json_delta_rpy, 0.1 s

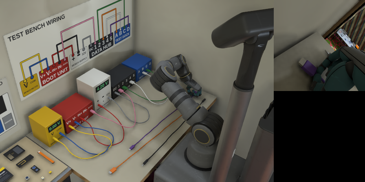R 294 -352 -3, 5 -5 -100, -99 -9 -5, 0, tips 15 32 89, 16 43 90, 6 37 56. Base. Camera -225 847 995, 47 -64 -61, -80 -60 2

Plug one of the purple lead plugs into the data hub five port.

{"arm": {"position": {"x": 0.3, "y": -0.1, "z": 4.4}}}
